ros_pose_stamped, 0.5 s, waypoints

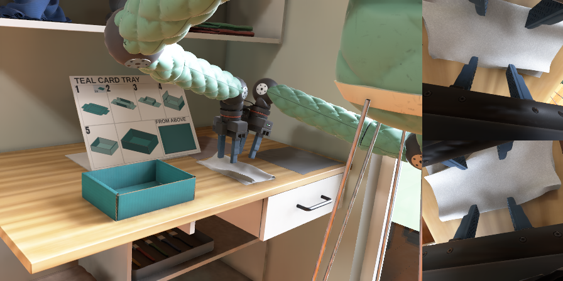R 659 -402 855, 6 30 -95, 98 -18 0, 49. L 673 -323 851, 0 0 -100, -99 17 0, 50. Base. Camera -83 670 1221, 62 -74 -25, -75 -65 7
right_pose: {position: {x: 0.6591, y: -0.4020, z: 0.8545}, orientation: {x: -0.758, y: -0.634, z: -0.121, w: 0.098}}
right_gripper: {position: 0.0492}
left_pose: {position: {x: 0.6730, y: -0.3231, z: 0.8506}, orientation: {x: 0.645, y: -0.764, z: 0.001, w: 0.001}}
left_gripper: {position: 0.0498}
base: {forward: 0.0000, left: 0.0000, turn_left: 0.000}

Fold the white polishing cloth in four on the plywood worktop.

right_pose: {position: {x: 0.6591, y: -0.3996, z: 0.8233}, orientation: {x: -0.756, y: -0.632, z: -0.132, w: 0.110}}
left_pose: {position: {x: 0.6723, y: -0.3238, z: 0.8200}, orientation: {x: 0.642, y: -0.767, z: 0.003, w: -0.002}}
